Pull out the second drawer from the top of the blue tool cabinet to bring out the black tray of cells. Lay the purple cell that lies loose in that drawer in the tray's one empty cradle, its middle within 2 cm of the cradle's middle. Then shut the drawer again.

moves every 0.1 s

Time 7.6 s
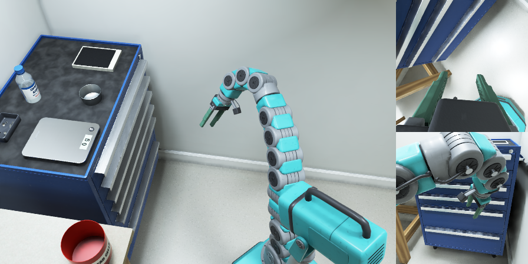C551 R510795502453586481574550545050e569734461

R473490509492504517500
R473488509493504517500
R473487509493503517500
R473488510492504517500
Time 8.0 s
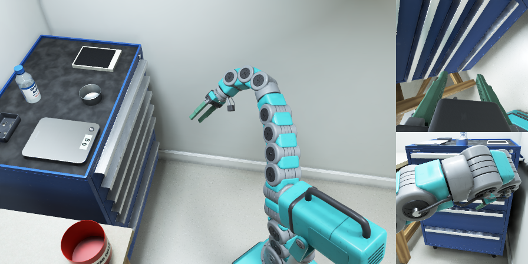C551 R496790507430566474558575532050e572742470

R473488510492504517500
R473487510493504517500
R473486509493504517500
R474486509492503517500
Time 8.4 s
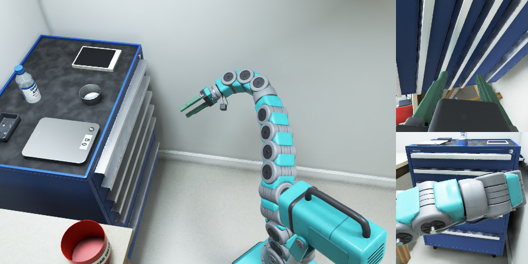C551 R484784512414543471539590520050e571751477

R475487511492504516500
R474488511492504516500
R474486510493504517500
R474487509493504516500
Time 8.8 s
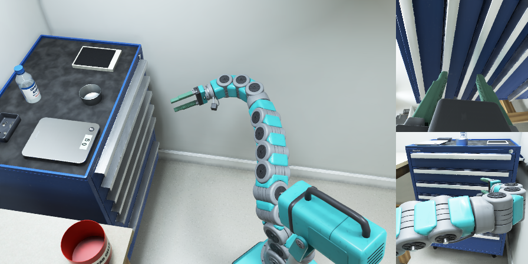C551 R472778517405518473516598508050e567762482

R473488507493503515500
R466491503495503512500
R457494496496502508500
R454495490498501505500
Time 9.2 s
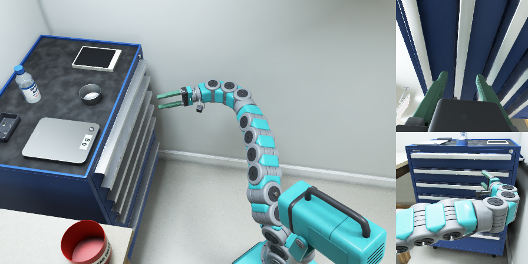C551 R456775518403501474501600500050e557771484

R454497487
R460498488
R470499491
R478499493
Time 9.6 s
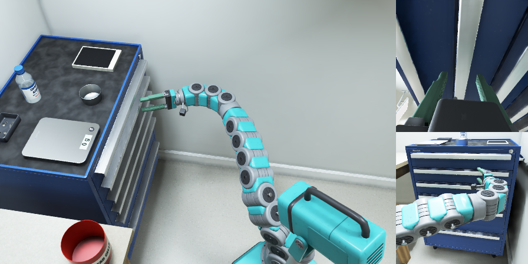C551 R439775514403500474500600500050e543773482

R483499494500501500500
R489499496
R496498498
hold
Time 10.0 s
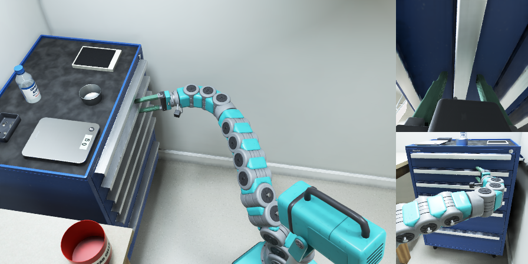C551 R435775512403500475500600500050e539773480

R501498500500500500460
R501499500500500500460
R501499500500500500460
hold
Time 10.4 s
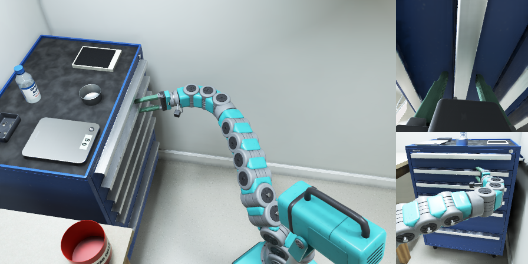C551 R435775512403500475500600500043e539773480

R502499500500500501461
hold
R501498500
hold
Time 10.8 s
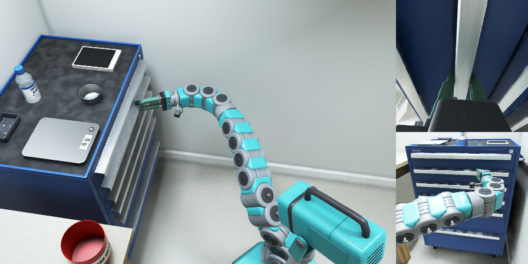C551 R435775512403500475500600500024e539773480

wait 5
R502499499
R503499499
R505499499
R508499499
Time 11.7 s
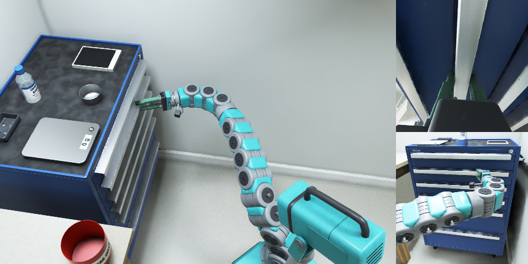C551 R436775512403500475500600500024e540773480

R510499498
R512499498
R513499497
R514499497
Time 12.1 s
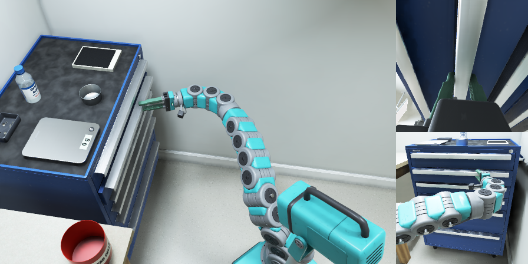C551 R439775512403500476499600500024e543771480

R515499497
R516499497
R517499497
R518499497
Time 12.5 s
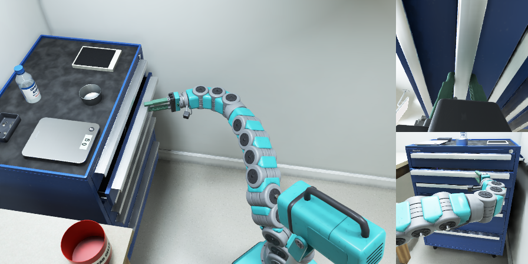C551 R445775511403499476499600500024e549768479

R519499497
R521499496
R522499496
R524499496
